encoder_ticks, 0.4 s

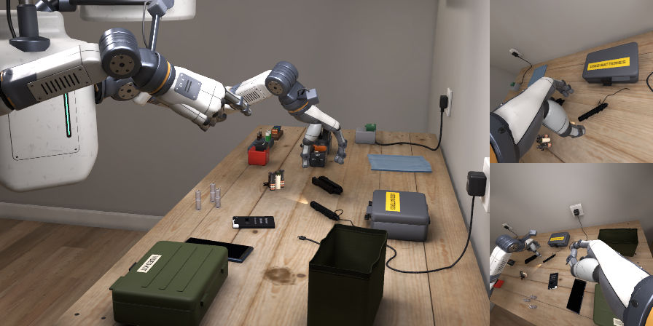R joints 91 2 -71 68 -67 59 -139, 400 222 309, -64 53 -56, 71 68 -16, 0, tips 33 78 94, 29 110 121, 5 40 64, -10 38 59, -22 37 54. L joints -36 63 56 106 36 -100 67, 273 584 137, -1 1 -100, -11 -99 -1, 75, tips 15 -2 124, 23 -92 126, 6 -92 125, -10 -41 66, -21 -39 60. Torso joints 534. Camera 1313 -270 504, -82 50 -27, 52 85 0
3083,2072,1241,2820,1288,2719,469,0,33,78,94,29,110,121,5,40,64,-10,38,59,-22,37,54,1641,2769,2686,3257,2458,914,2805,75,15,-2,124,23,-92,126,6,-92,125,-10,-41,66,-21,-39,60,534

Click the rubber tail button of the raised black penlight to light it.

3083,2072,1241,2820,1288,2719,470,0,33,78,95,29,110,121,5,40,64,-10,37,59,-22,37,54,1643,2771,2694,3260,2463,902,2801,75,15,-2,124,23,-92,126,6,-91,125,-10,-41,66,-21,-39,59,534
